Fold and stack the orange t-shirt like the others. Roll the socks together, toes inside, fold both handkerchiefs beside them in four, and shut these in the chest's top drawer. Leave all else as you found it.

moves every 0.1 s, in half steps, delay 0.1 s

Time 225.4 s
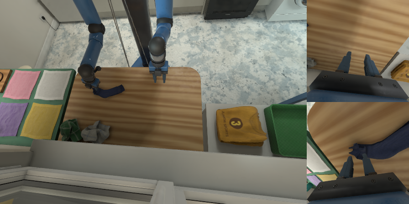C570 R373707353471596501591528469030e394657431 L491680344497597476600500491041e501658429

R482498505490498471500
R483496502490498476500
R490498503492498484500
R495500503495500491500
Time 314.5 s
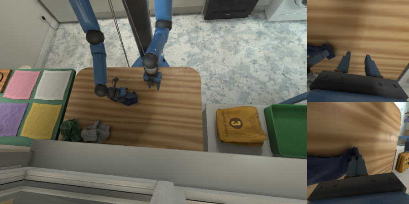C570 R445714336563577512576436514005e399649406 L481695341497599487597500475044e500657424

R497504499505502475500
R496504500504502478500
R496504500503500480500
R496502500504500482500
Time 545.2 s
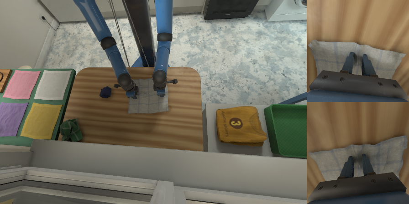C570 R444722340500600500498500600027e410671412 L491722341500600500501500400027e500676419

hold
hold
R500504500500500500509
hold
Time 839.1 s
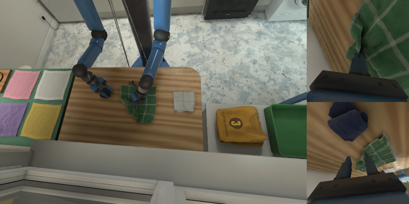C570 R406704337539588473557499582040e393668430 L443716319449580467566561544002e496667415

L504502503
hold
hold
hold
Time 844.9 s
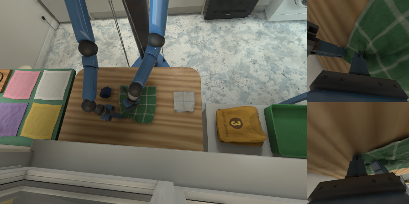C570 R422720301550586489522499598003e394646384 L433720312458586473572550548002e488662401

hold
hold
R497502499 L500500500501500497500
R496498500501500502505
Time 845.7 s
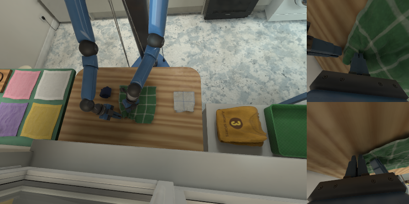C570 R420718302549587489522500598011e393648385 L433721312461589474574546549002e487661401

R475482535501496502500 L500502500511500483500
R473484543501494502507 L500502500514500479500
R470486547501494502500 L500502500516500478500
R470488547501494502506 L500502500514500479500
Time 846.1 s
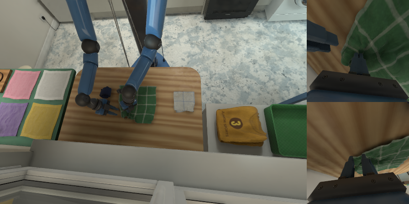C570 R415714310548587491518500598024e392654393 L433721312474595483579531552002e483658395

R471488544501494502500 L498500501513502477500
R477488543501494502503 L500502500514500479500
R487492536501496502500 L500504500513500482500
R497496524501496502500 L500504500510500484500
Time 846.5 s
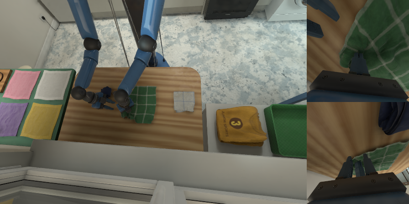C570 R409711320547588493514500599033e390659402 L433721312489599493583513555002e477651387

R500496518500496500500 L500506500509500486500
R501498515500496500500 L501506502508500489500
R502500513 L501506502505500493500
R503498505500498500503 L500506500502500495500
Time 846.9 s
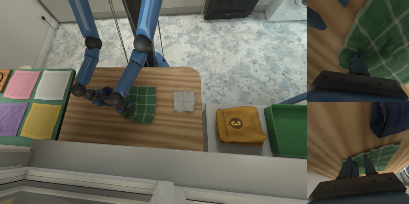C570 R409711324547588494512500599033e390661406 L433722312498600499583502555002e472644381

R501498502 L501504502501500497500
hold
hold
hold
hold
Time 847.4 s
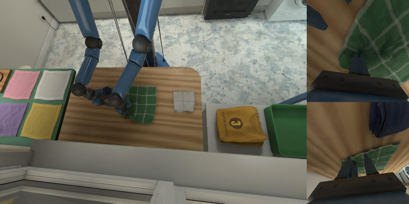C570 R409710324547588495511500599036e390661407 L433722312500600500583500555002e471643379

L497504499500500500510
L495504498500500500514
L494504496
L493504495500500500521
L493504495
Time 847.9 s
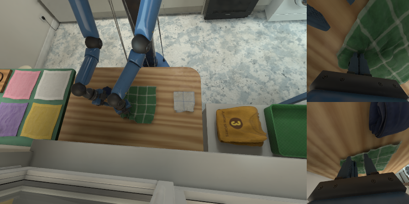C570 R409710324547588495511500599036e390661407 L432722311500600500583500555014e470641378

L494504496499500503506
L494504496
L494504496
L495504498500500500500
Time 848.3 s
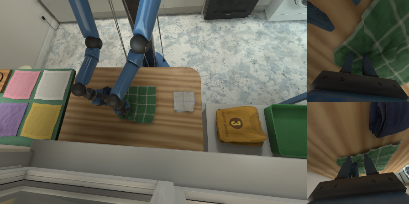C570 R409710324547588495511500599036e391661407 L431722311500600500583500555029e469639377

hold
hold
L500504500
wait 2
L502500499
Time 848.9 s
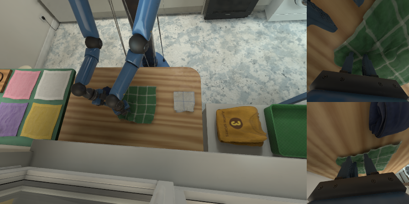C570 R409710324547588495511500599036e390661407 L430722310500600500583499555029e468638376

L503494501500502500500
L504488503500506500500
L505482502499508503500
L508478503499508503500
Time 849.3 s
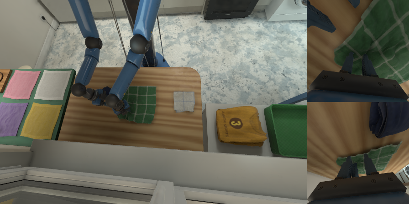C570 R409710324547588495511500599036e390661407 L431720310500600500585499553029e469639377

R503500501 L512478505500512500503
R503502501501500502500 L516482505500520500500
R504502503502500504500 L519488506500528500500
R504500503500500504500 L522492507500534500500
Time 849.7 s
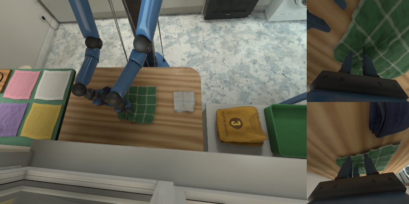C570 R409711324546589495511500599036e391661407 L434716311500600500591500542032e472644380

R504500503500500504500 L523494506500534500500
R504502503500500504500 L524494508500534500500
R504502503500500504500 L522494509500534500500
R504500503500500504500 L522494509500532500500
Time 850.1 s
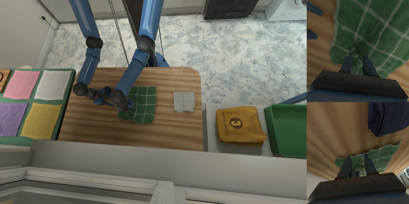C570 R410711325543590495511500599036e391661407 L439715313499600500599501517032e475648383

R505500502500500504500 L523494506500532500503
R505502502502500504500 L523496506502534499500
R504502503502500504500 L524494508500534500500
R504500503500500504500 L523494506500534500500
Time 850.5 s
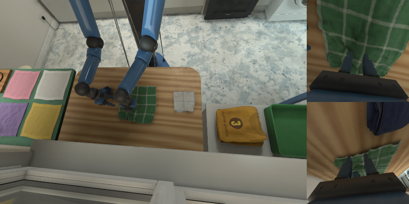C570 R411711325540591496511499599036e392662407 L444713314500600500600500491035e478651386

R504500503500500504500 L524496508499534498500
R505500502500500504500 L523494506499532498500
R505502502500500504500 L524494508500532500500
R505502502500500504500 L524494508500534500500
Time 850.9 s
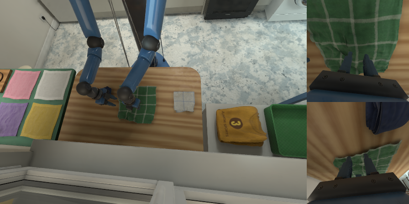C570 R412712326537593496511500599036e393662408 L449712316500600500594500466035e481653389

R505502502500500504500 L522496507500534500500
R506502504501500506500 L522498507500532500500
R508502503502500508500 L523500506500532500500
R510502502500500509500 L523502506500534500500
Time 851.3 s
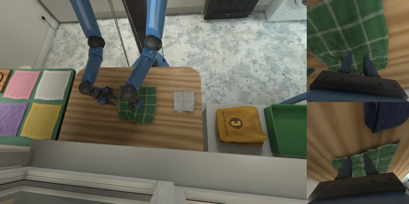C570 R414712326533594497511500599036e394662408 L454712317500600500582500443035e484656391

R512504501501500511500 L522506507502534499500
R513506503501500511500 L521506505500534500500
R512504501501500511500 L520504503500534500503
R513504503501500511500 L521504505500532500500
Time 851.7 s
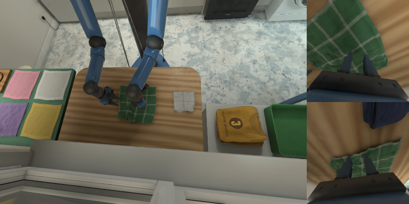C570 R416713326526597497511500599036e396662408 L459713318500600500565500424035e486657393

R513504503501500511500 L521506505500532500500
R513504503501500511500 L522506504500534500500
R513504503500500509500 L522504504500534500500
R514504502500500509500 L521504505500534500500
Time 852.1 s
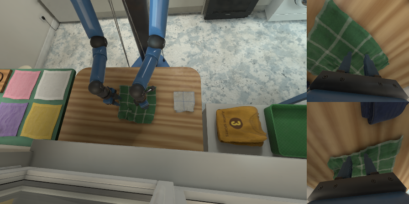C570 R419714327518598498511500599036e399661407 L464714319500600500543500410038e489659395

R512506501501500511500 L521506505500532500500
R512504501501500511500 L521506505500532500500
R513502503501500511500 L521506505500534500500
R513504503501500511500 L521504505500534500500
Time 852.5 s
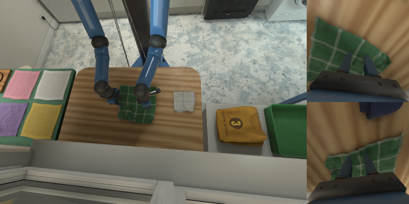C570 R422715327510599499511500599036e401661406 L468715320500600501519501402038e491660396

R512504501501500511500 L521504505500532500500
R510502502502500508500 L518504504500530500500
R508502503502500508500 L513504504499526498500
R507502501 L511502503499518498500
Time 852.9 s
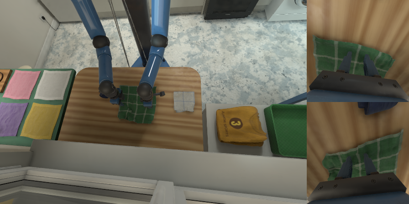C570 R424716327503600500511500599036e404660405 L473716321500600501495501400038e492661398

R504502500499500503500 L508502503500510500500
R503500501
hold
hold
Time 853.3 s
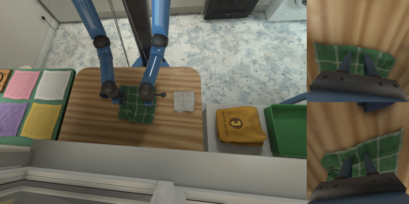C570 R425717327501600500511500599036e405660405 L474717322500600500488500401038e493661399

hold
R500502500 L500502500
R500506500 L500504500
R498510501 L498510501
R498514501 L496514502
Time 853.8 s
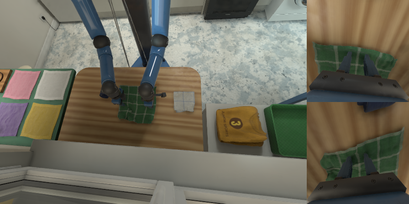C570 R425718327501600500511500599036e405660405 L474718321500600500489500401038e493661399

R499516503500498500500 L495516503
R499516503 L496516502500498500500
R500514500 L498514501
R500510500 L499510503
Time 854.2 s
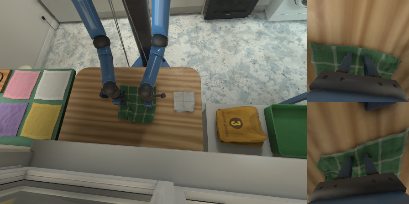C570 R425721328501600500510500599036e405660405 L473721322500600500489501401038e493661399

R500506500 L501506502
L501504502
R500504500
L500504500
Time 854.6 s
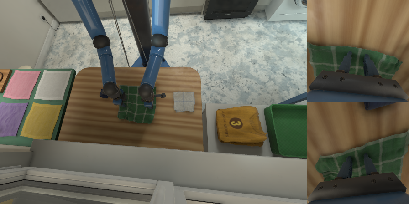C570 R425722328501600500510500599036e405660405 L473722322500600500489500401038e493661399

hold
hold
R500504500500500500495 L500504500500500500494
hold
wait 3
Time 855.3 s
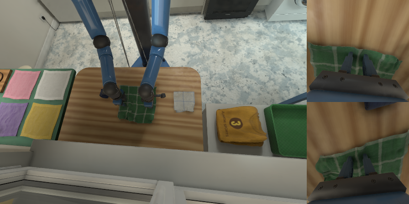C570 R425722328500600500510500599031e405660405 L473722322500600500489500401032e493661399

hold
R500504500500500500494 L501504502500500500494
hold
hold
L500504500
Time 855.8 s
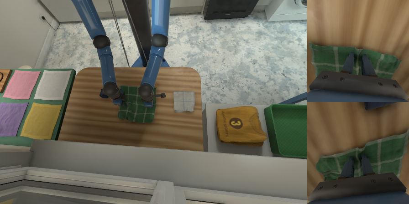C570 R425722328500600500510500599025e405660405 L473722322500600500489500401026e493661399

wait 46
R500504500502500499493 L500504500500500500493
hold
R500502500500500500500
R500502500500500500504 L500504500501500502504
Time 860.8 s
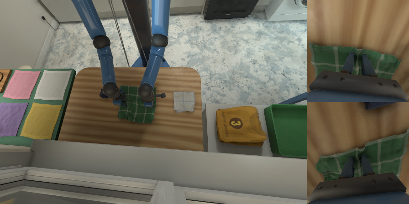C570 R425722327501600500511500599025e405660405 L473722322500600500489500401026e493661399

hold
hold
R500502500500500500494 L501504502500500500493
hold
hold
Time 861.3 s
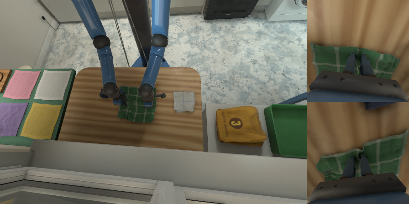C570 R425722327501600500511500599019e405660405 L473722322500600500489500401020e493661399

L501504502502500499504
hold
hold
L500504500500500500497
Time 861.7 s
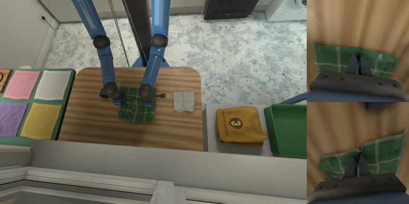C570 R425722327500600500511500599013e405660405 L473722322500600500489500401014e493661399

hold
hold
L500504500500500500509
hold
hold
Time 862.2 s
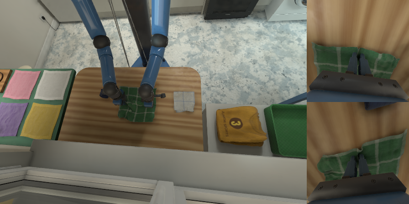C570 R425722327500600500511500599013e405660405 L473722322500600500489500401011e493661399

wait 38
R500502500500500500495 L501504502500500500496
hold
L501502502500500500496
hold
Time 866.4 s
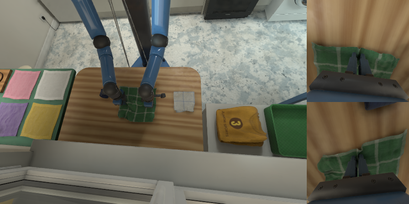C570 R425722327500600500511500599008e405660405 L473722322500600500489500401013e493661399

L500502500501500502497
hold
hold
L500504500500500500509
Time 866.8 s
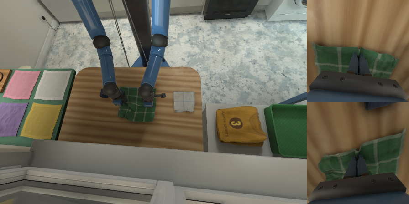C570 R425722327500600500511500599008e405660405 L473722322500600500489500401008e493661399

hold
hold
hold
hold
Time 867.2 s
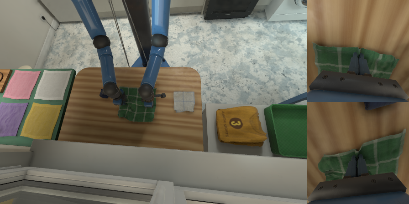C570 R425722327500600500511500599008e405660405 L473722322500600500489500401006e493661399

L500502500500500500495
hold
hold
hold
hold
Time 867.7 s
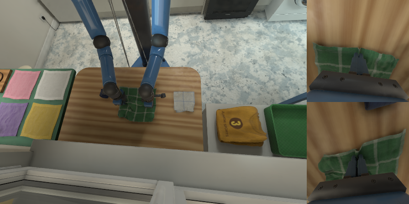C570 R425722327500600500511500599008e405660405 L473722322500600500489500401002e493661399

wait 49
R500498500 L500498500
R500492500 L500494500
R500486500497500499500 L500486500497500499500
R500482500496500500500 L501480502496500500500
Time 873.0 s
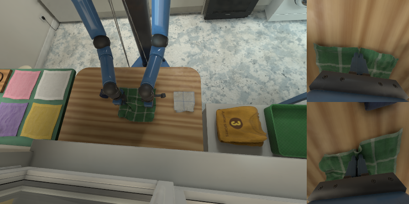C570 R425721327501600500511500599008e405660405 L473721322500600500489500401002e493661399

R499478503496500500500 L501476502496500500500
R501474502494500501500 L500474500496500500500
R500470500494500501500 L499472498494500501500
R499468498494500501500 L500470500494500501500
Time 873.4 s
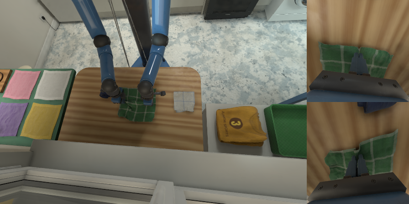C570 R425716328500600495510505599008e404661407 L473716322500600496489496401002e493662401

R498466496494500501500 L500466500494500501500
R499464498492500502500 L500462500491500500500
R499460498489500501500 L500460500489500501500
R501460497489500501500 L500460500489500501500
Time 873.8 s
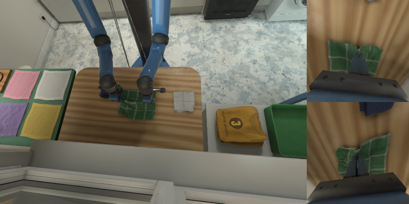C570 R424708327499599489510511599008e404662409 L473708322499599490489489401002e494663404

R501458497489498501500 L502460499489498501500
R498460496489498501500 L502460499489498501500
R498462496489500501500 L499460498489500501500
R498464496491500500500 L499462498491500500500
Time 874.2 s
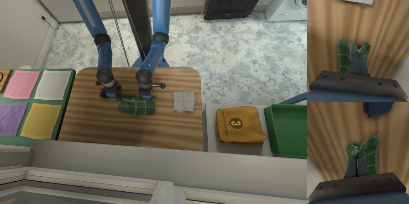C570 R424699326499598481510519598008e404663411 L473699322498598481490481402002e494664406

R498464496492498502500 L502466499491498500500
R498468496492498502500 L502468499492498502500
R500472496494498501500 L501472497494498501500
R499478498496498500500 L501478497496498500500
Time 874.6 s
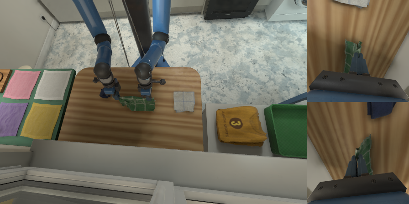C570 R424692326498597475508525596008e404663412 L473692321497597475492475404002e494665407

R499482498 L500484500
R499488498497500499500 L500488500497500499500
L500492500
R500498500
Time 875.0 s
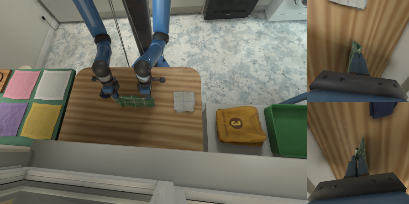C570 R424688325499596473508528596008e404663412 L473688321498596473492473404002e494664407

hold
hold
hold
hold
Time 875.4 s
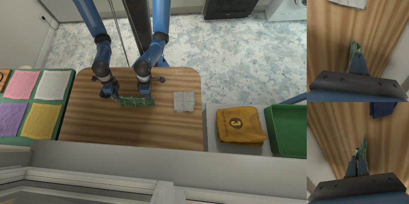C570 R424688325499596473508528596008e404663412 L473688321498596473492473404002e494664407

hold
hold
hold
hold
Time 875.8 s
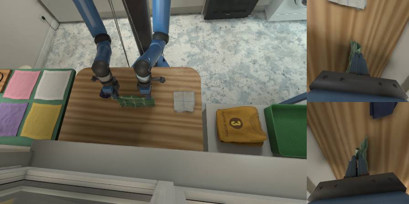C570 R424688325499596473508528596008e404663412 L473688321498596473492473404002e494664407

hold
hold
hold
hold
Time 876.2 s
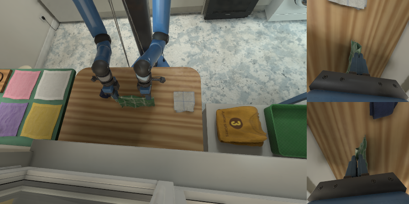C570 R424688325499596473508527596008e404663412 L473688321498596473492473404002e494664407

hold
R499504503 L501504502498500501500
R500508504498500501500 L500508504
R501512506496500500500 L501512506496500500500
R502514508494500501500 L500514509494500501500
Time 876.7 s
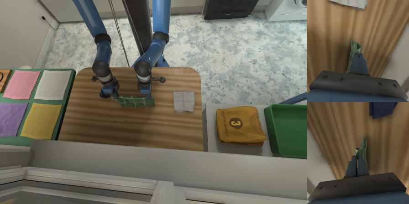C570 R424689325498596472508528596008e404663413 L473689321498596472492472404002e495665408

R500520513492500502500 L500518513492500502500
R501522520491500500500 L500522518489500501500
R503524523489500501500 L502526521489500501500
R501526524489500501500 L502526526489500501500
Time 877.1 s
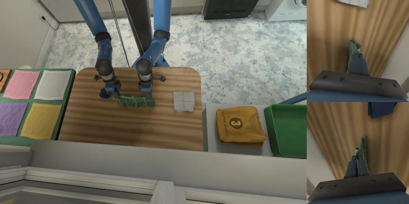C570 R424693328498594467508533594008e403665419 L474693324497594467492467406002e496667415

R502526526489500501500 L503526528489500501500
R501526529491500500500 L501524529489500501500
R501524529491500500500 L501526529491500500500
R501526529491500500500 L501526529493500499500
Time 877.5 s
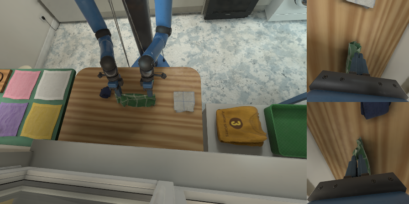C570 R425699334497591460507540591008e400668430 L474699330496591459493459409002e499669427

R504526529493500499500 L502526530493500499500
R504526529494500501500 L504526529492500502500
R502526530494500501500 L503524528492500502500
R502526530494500501500 L501524529494500501500
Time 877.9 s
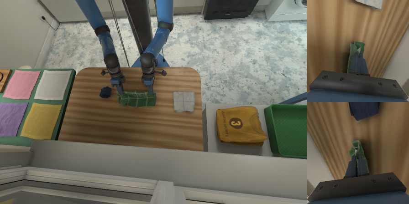C570 R425705340497589454507546589008e397669439 L475705336496589454493454411002e503669437

R501524529493500499500 L502524530494500501500
R501522529493500499500 L501524529493500499500
R503522528494500501500 L502522526493500499500
R502522526496500500500 L502522526496500500500
